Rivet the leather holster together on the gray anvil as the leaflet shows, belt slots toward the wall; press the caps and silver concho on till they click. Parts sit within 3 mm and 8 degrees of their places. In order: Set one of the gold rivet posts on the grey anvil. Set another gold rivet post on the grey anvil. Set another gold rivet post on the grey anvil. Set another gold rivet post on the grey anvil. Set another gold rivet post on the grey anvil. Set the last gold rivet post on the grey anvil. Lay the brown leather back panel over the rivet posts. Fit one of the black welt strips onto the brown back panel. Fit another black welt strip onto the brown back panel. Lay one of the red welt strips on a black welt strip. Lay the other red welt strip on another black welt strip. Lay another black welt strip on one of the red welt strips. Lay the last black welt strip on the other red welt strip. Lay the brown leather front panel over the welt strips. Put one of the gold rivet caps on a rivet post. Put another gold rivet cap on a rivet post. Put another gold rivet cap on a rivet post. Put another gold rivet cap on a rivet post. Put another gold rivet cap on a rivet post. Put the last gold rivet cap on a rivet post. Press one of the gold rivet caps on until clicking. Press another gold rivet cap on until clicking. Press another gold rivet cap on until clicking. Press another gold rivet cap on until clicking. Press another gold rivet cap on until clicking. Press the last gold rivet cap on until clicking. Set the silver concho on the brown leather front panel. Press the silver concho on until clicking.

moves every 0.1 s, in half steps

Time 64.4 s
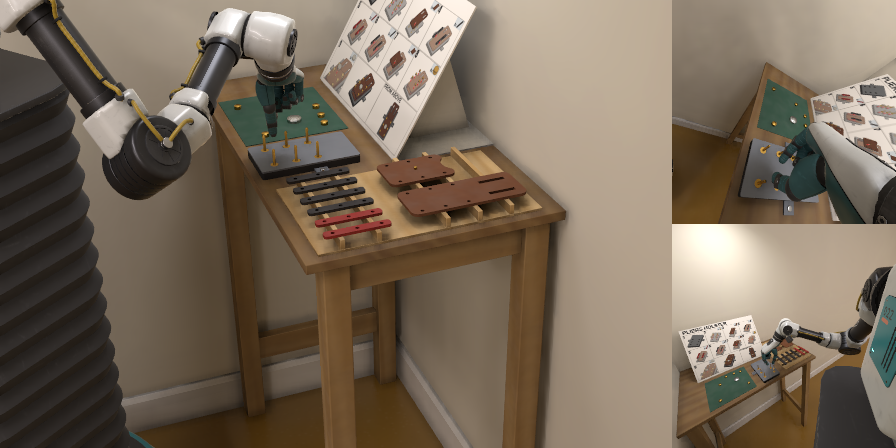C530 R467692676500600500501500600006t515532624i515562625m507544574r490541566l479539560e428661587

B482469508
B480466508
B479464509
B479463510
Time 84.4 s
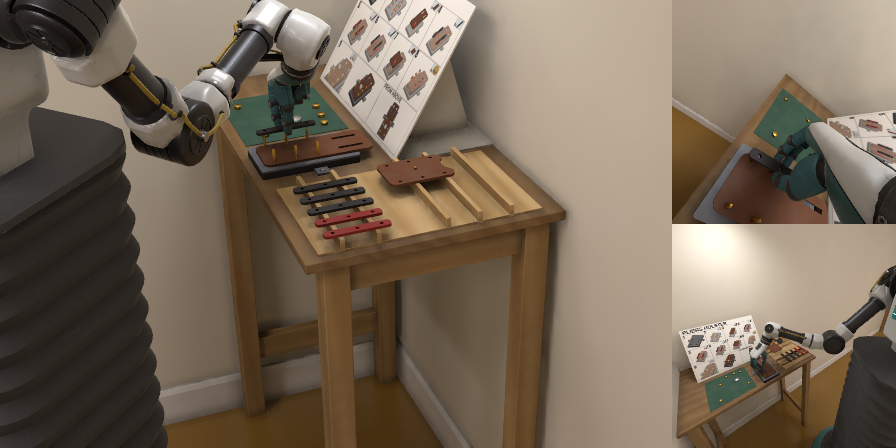C530 R471698691499600501471499596012t514532624i524559626m506560626r490541557l478542552e435658605

R496502501504508501500
R498504498
R498506498
R498508498
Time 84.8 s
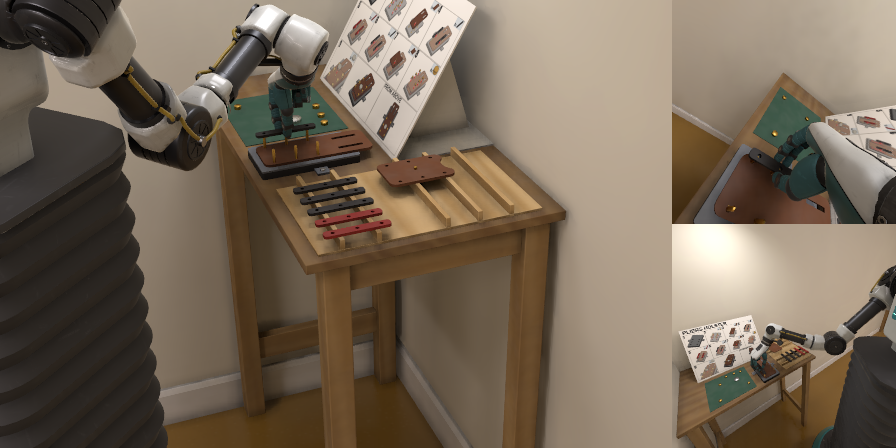C530 R471700691499600502474497596012t514532624i524559626m506560626r490541557l478542552e434660604

R498510500
R498510500
R496510501
R496510499
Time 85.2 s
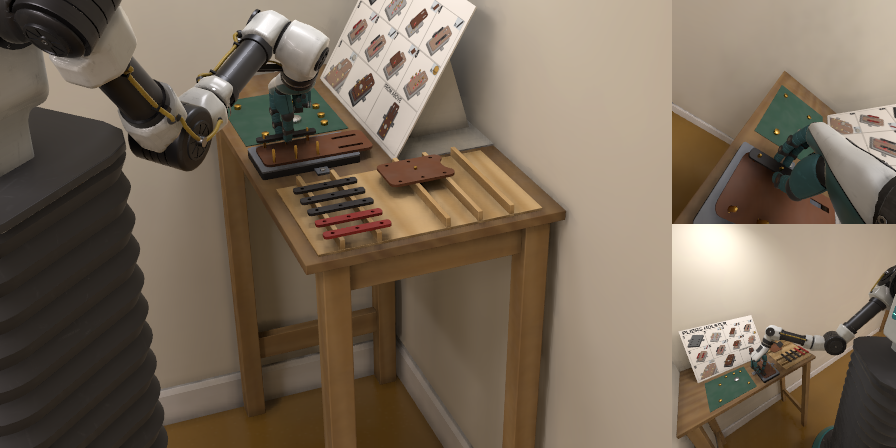C530 R471702692499600502474498596012t514532624i524559626m506560626r490541557l478542552e434660604

R496510499
R498506498
hold
hold
R498498500
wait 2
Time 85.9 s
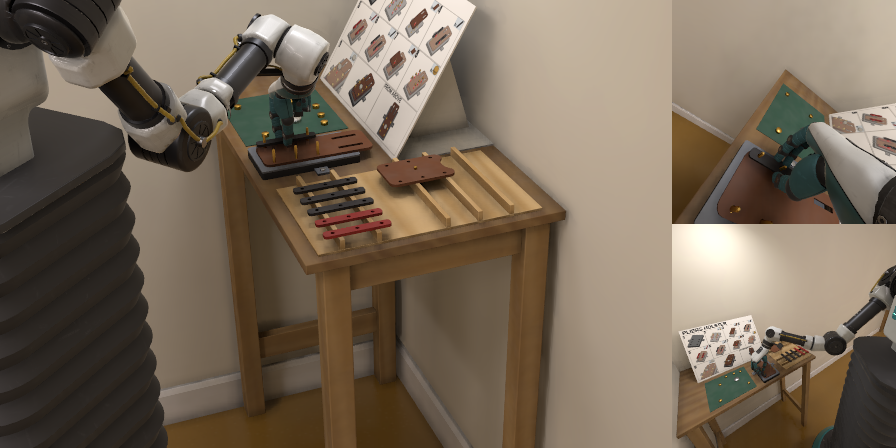C530 R471704692499600502474498596012t515532624i524559626m506560626r490541557l478542552e434660604

R498500498t500504499i500498499m500498499
Rt499500500i500499500m500500501
Rt500498500i500502500m500502500
Rt500495500i500504500m500504500
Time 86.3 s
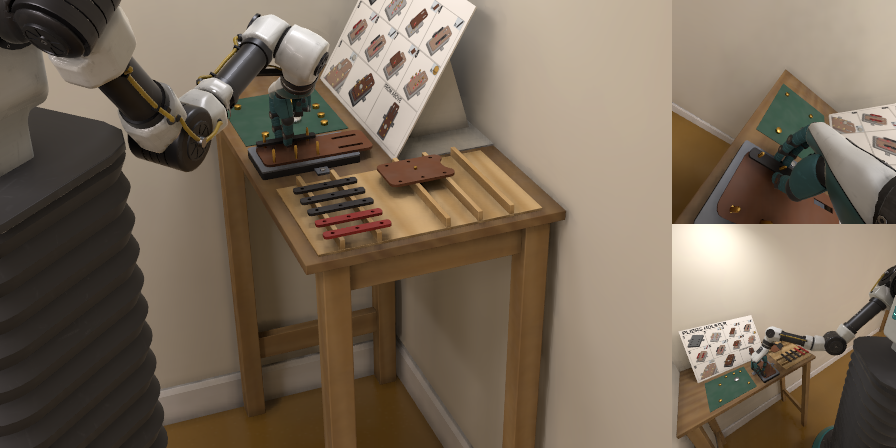C530 R471704692499600502474497596014t515532624i524561626m506562626r490541557l478542552e434660604

Ri500504500m500504499
hold
R498490498t500496501
R497478496t500496501
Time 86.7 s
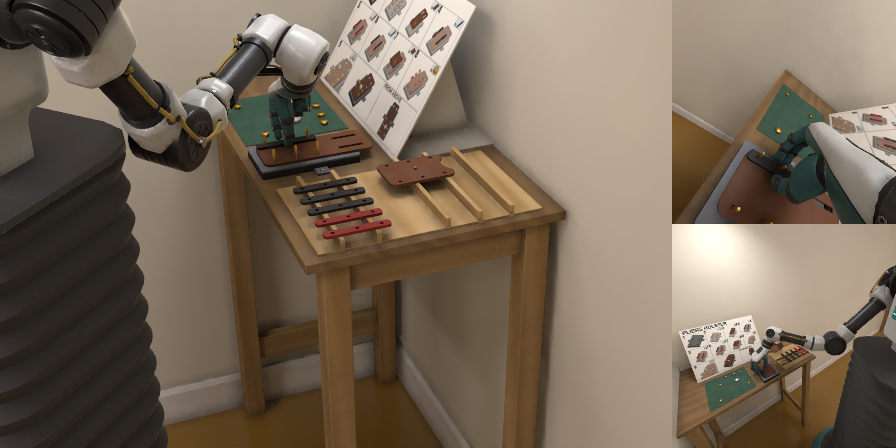C530 R471703691499600502474498596022t515528624i524564626m506565625r490541557l478542552e434660604

R501460492t500498500i500502499r500500501l500499501
R505452481500498500500t500501500r500498503l500498504
R516460454t500502500i500501500r500499506l500500503
R528476426498498500500l500500503
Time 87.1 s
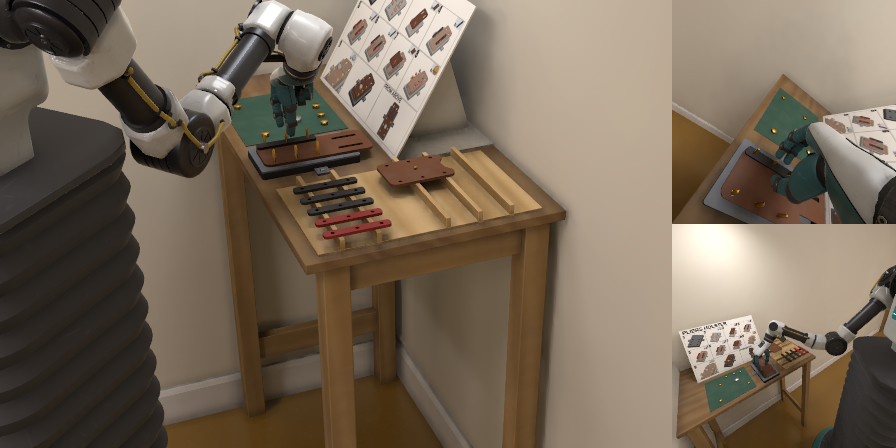C530 R473696685499600502473498596022t515528625i524566626m506565625r490540562l478541555e435661602

R535492409498496498500r500501503l500500503
R536496404r500500502l500500502
R536498406498496500500r500500502
R537496408r500500502l501500501
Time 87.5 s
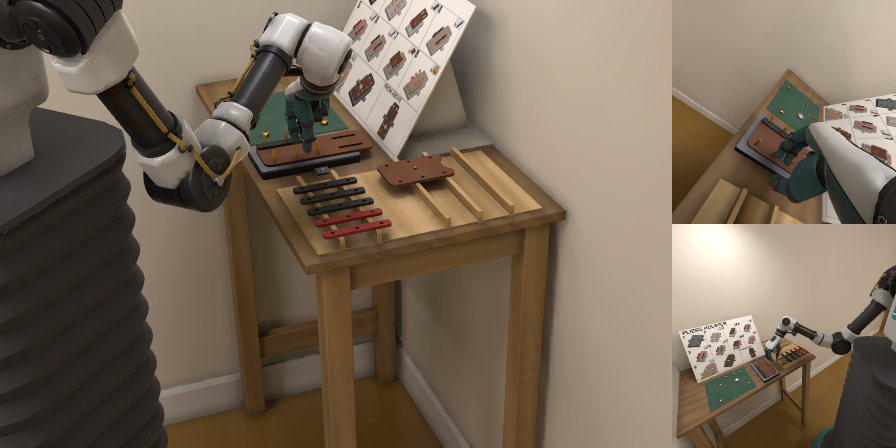C530 R481695667500600502471498596022t515529625i524565626m506565625r490540565l478541558e441668587

R535496411498496500500
R533498411
R529506424498498498500l500499501
R521514444498498500500
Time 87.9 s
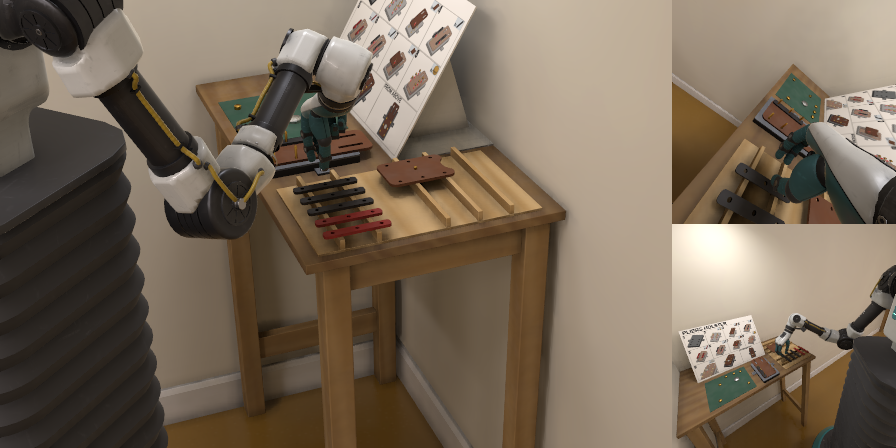C530 R487696650500600501469500595022t515529625i524565626m506565625r490540566l478540559e451670569

R511518468
R504518487
R499512496
hold
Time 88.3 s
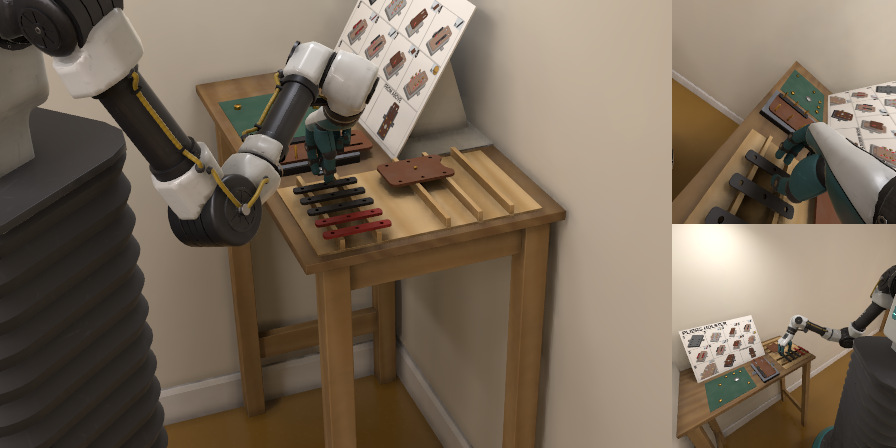C530 R488700647500600500468500595022t515529625i524565626m506565625r490540566l478539559e452670564

hold
hold
R498508500
R498520500
R496524501
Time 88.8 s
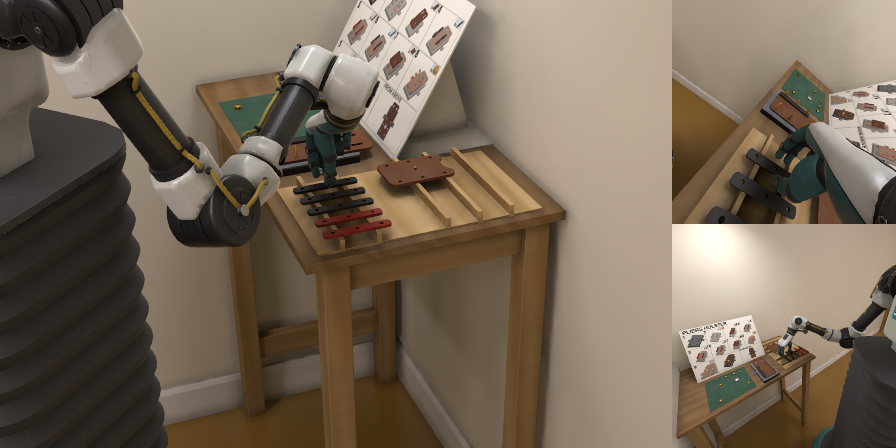C530 R489702647500600500468500595022t515529625i524565626m506565625r490540566l478539559e452670564

R496518501500502498500
hold
R498502498
hold
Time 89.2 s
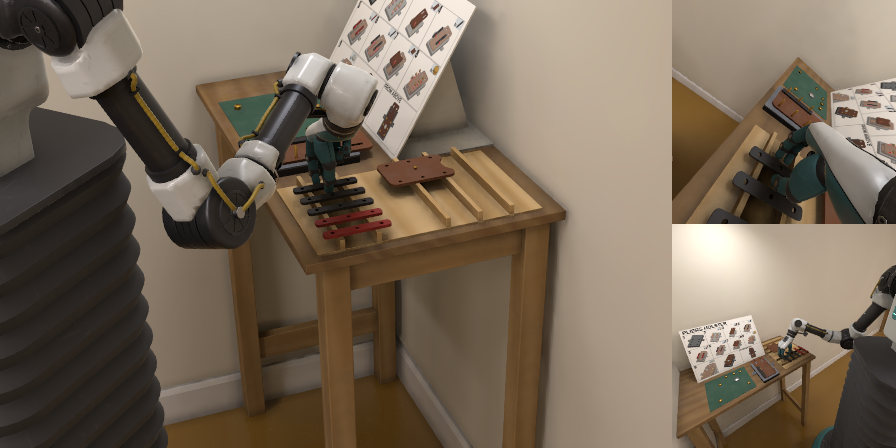C530 R488705647500600500469500595022t515529625i524565626m506565625r490540566l478539559e450671564

hold
R498496500
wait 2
R498496502
hold
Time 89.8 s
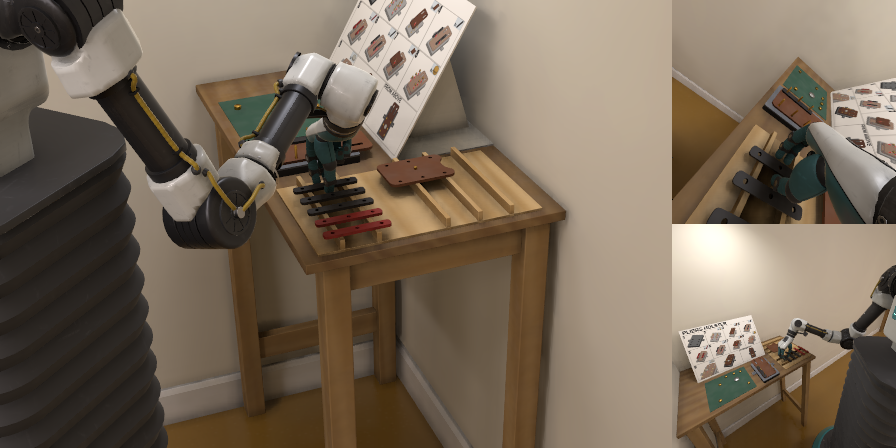C530 R489705647500600500469500595022t515529625i524565626m506565625r490540566l478539559e451671564

hold
hold
Rt500506500i500493500m500495500
R498498500
Rt500506500i500492499m500495500
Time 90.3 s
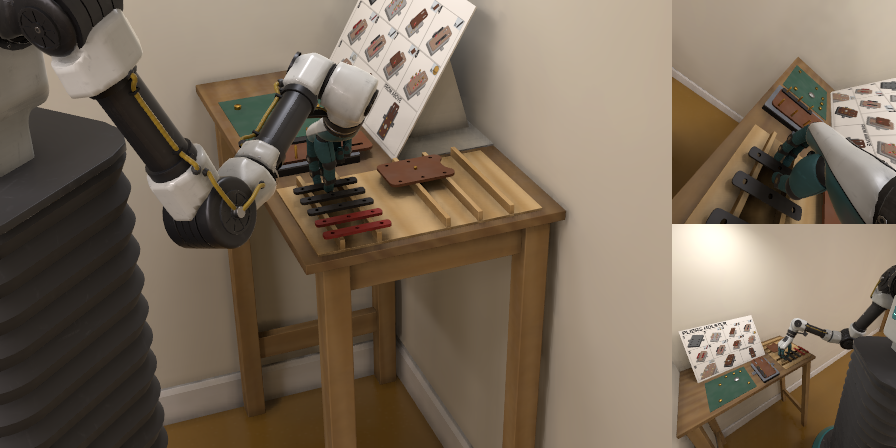C530 R489705648500600500469500595014t515532625i524560626m506561626r490540566l478539559e451671564

Rt500501500i499497499
Rt501506498i499496499m500498499r500500499l501500500
Rt501510497i499495498m500497498r500500497l501500498
hold
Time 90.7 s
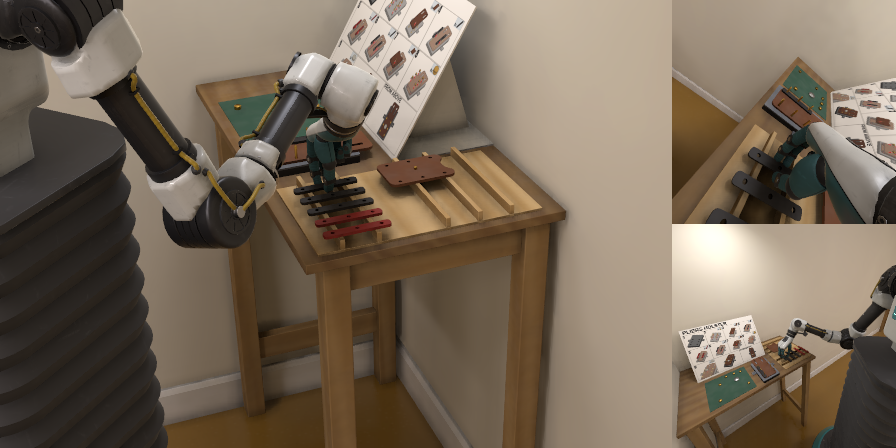C530 R489705648500600500469500595012t515533625i524559626m506561625r490540564l479539558e451671564

Ri499494498r500500497l501500497
R496488499m500496499r500500497
R496476501l500500498
R496456503r500500497l500500498
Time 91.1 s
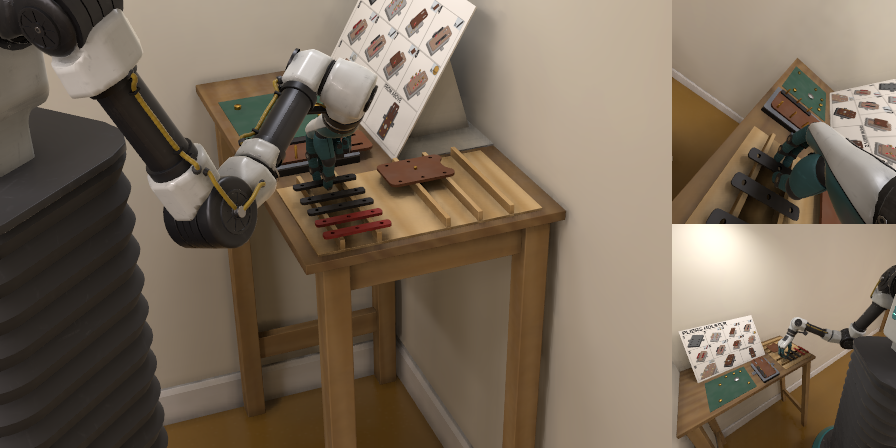C530 R488702648500600500469500595012t514533625i524559626m506560625r490540561l479540555e451671564

R492444514
R479450544i499495499r500501498l500501498
R463468578
R451484602
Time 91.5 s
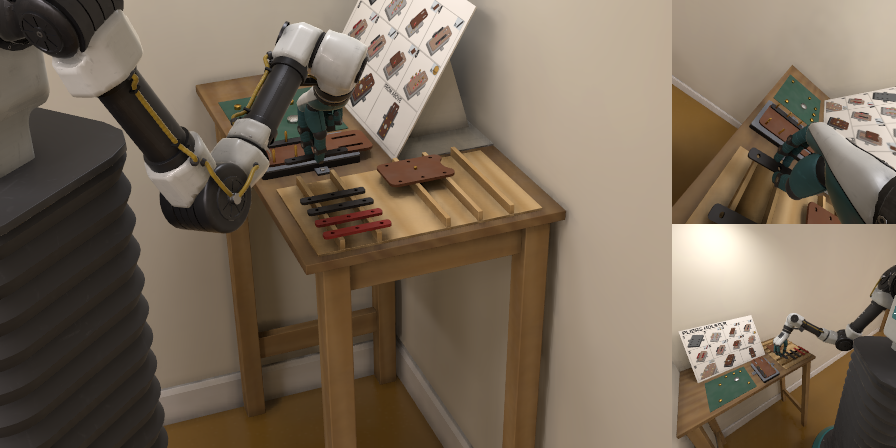C530 R484694658500600500469500595012t514533625i524559626m506560625r490541559l478540553e448670574

R451494604r500501499l500501499
R457500591
R467504569
R479510542
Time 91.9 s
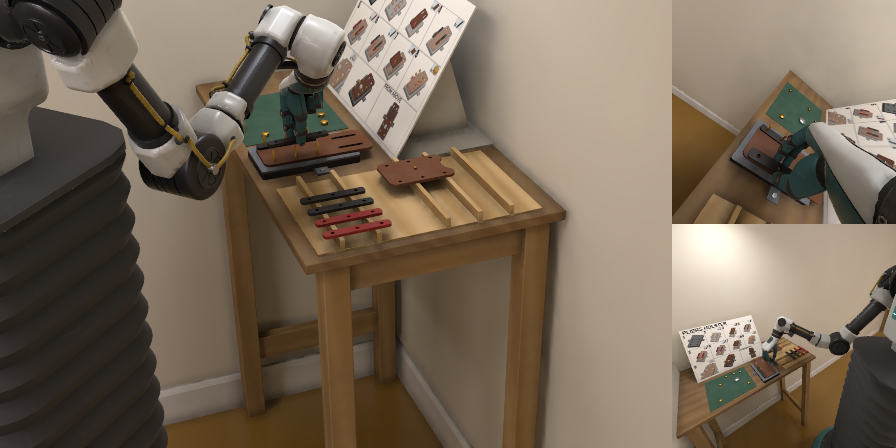C530 R477695675500600500469500595012t514533625i524559626m506560625r490542558l478541552e439666592

R487514520
R493510505
R496502501
hold
hold
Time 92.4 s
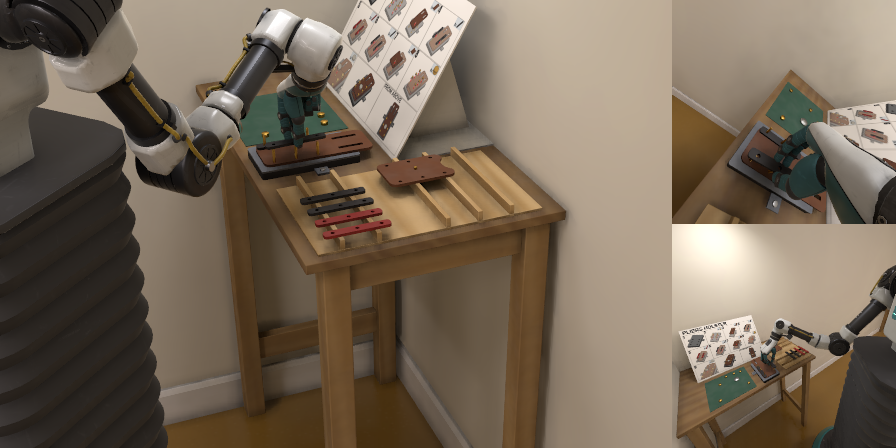C530 R476697676500600500469500595012t514533625i524559626m506560625r490542558l478541552e438665594

R498500500502506502500
R498502500504512501500
R498504500
R498504500502504500500
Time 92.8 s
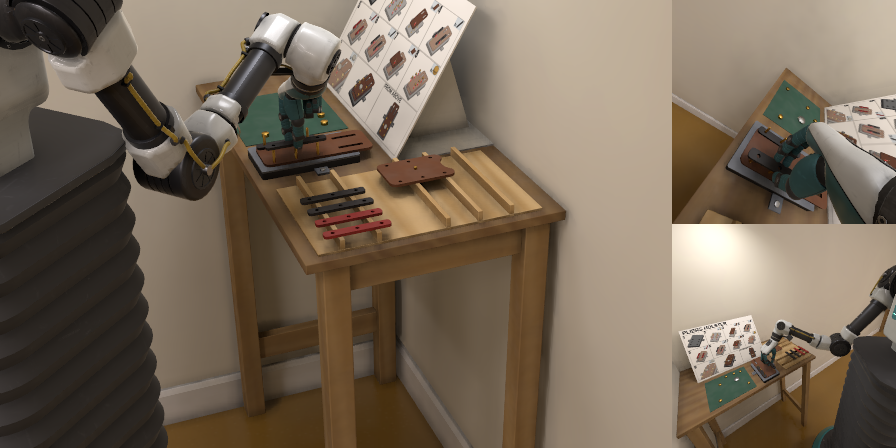C530 R476698677500600502474498597012t514533625i524559626m506560625r490542558l478541552e437666593

R498504500
R498508498
R498510498
R498512498
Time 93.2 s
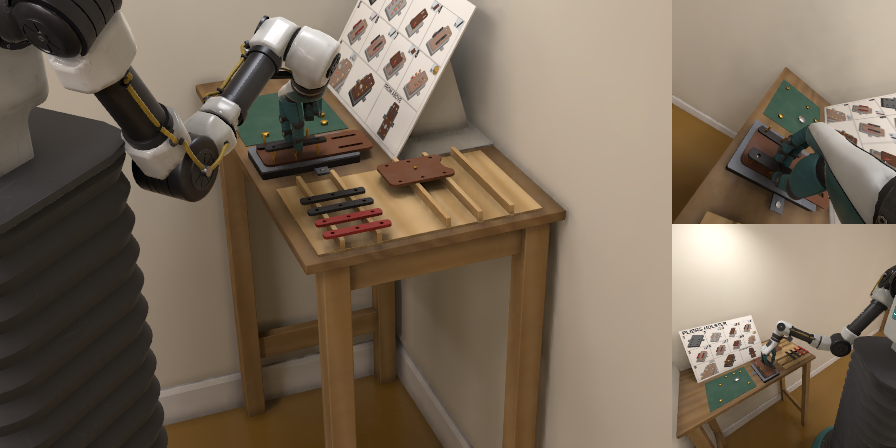C530 R476700677500600502475498597012t515533625i524559626m506560625r490542558l478541552e437666593

R498516498
R498516500t502509497r500501499
R498510500
R498506498
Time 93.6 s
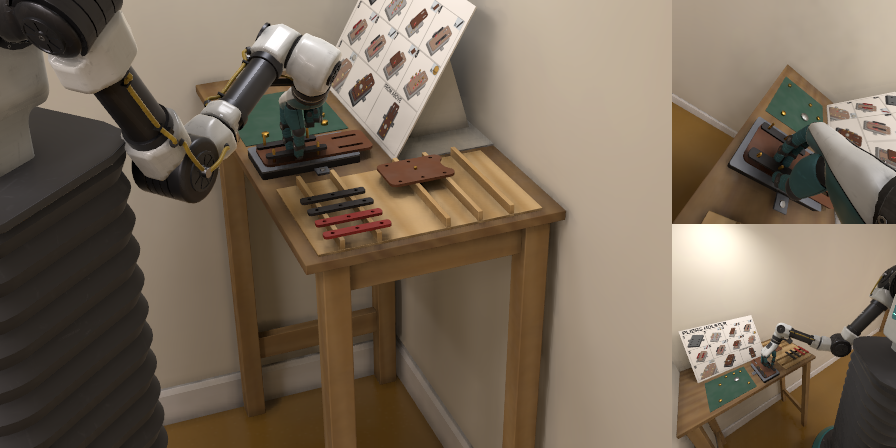C530 R476703677500600502475498597012t515533624i524559626m506560626r490542557l478541552e437667592

R496502499
hold
hold
R498498500
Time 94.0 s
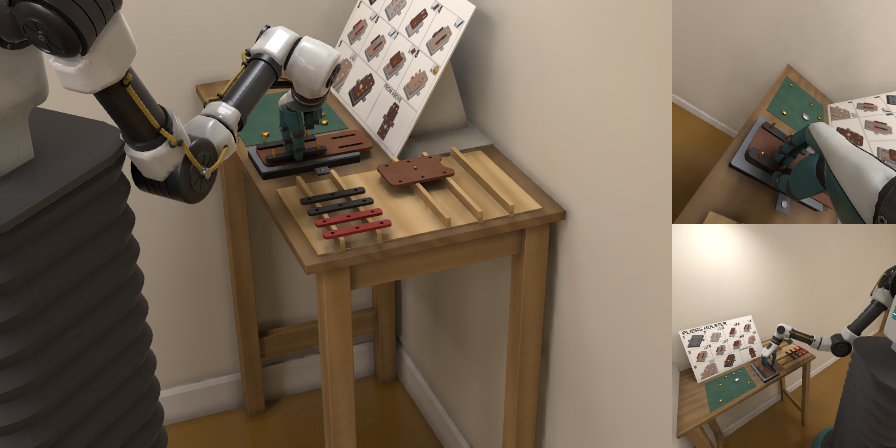C530 R476704677500600502475498597012t515533624i524559626m506560626r490543557l478541552e436667592

hold
Rt501505499i499497499m500498499
R498498498t500501500i500501500m500499500
Rt500498500i500502500m500502500
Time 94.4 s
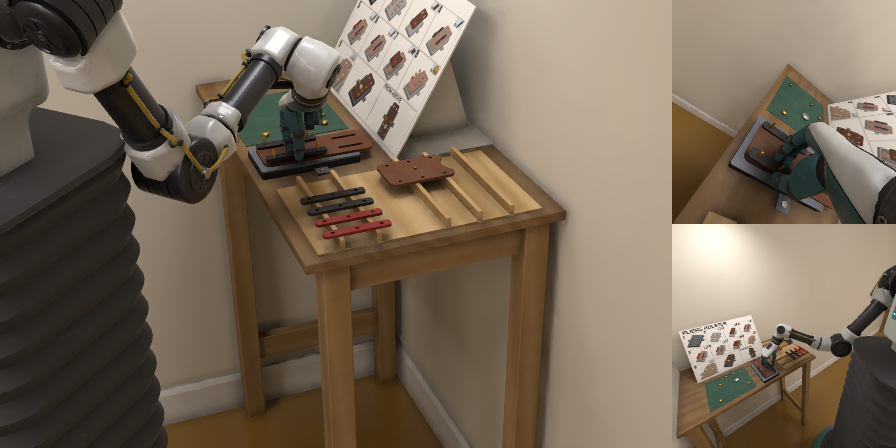C530 R476704677500600502475498597014t515532625i524560626m506561626r490543557l478541552e436667592

Rt500496500i500504500m500505500
Rt500496500i500505500
Rt500498500
R498492500
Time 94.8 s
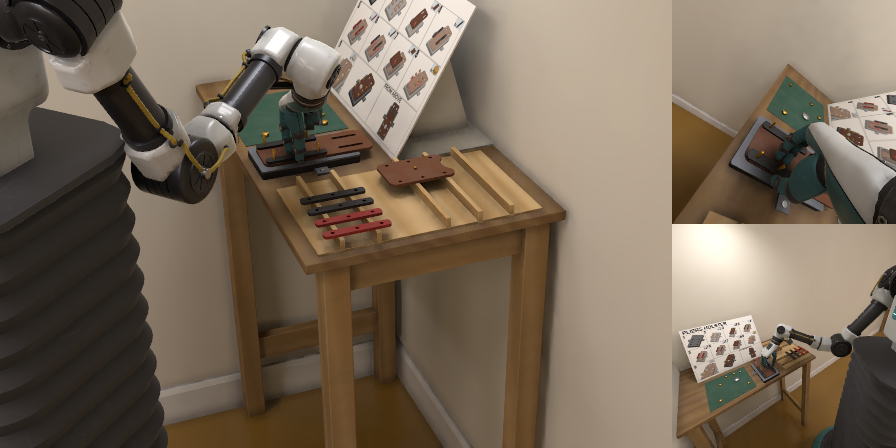C530 R476704677500600502475498597021t515528625i524564626m506565626r490543557l478541552e436667592

R498482500
R499468494i500503500r500500502l500500502
R501454484i500501500r500498504l500499504
R511456461500498500500r500499504
